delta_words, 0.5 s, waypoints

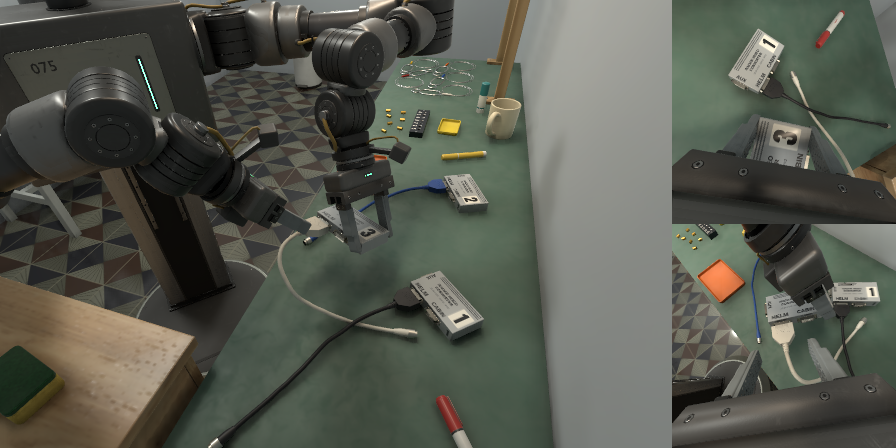R -92 381 463, 49 78 39, 65 -2 -76, 65. L 42 434 463, 18 87 -45, -75 -17 -63, 65. Camera 554, -3 66 75, 100 4 0

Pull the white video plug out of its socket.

R right 19 down 32 away 15 cw 1 close 7 L up 1 away 1 tipaway 0 close 10
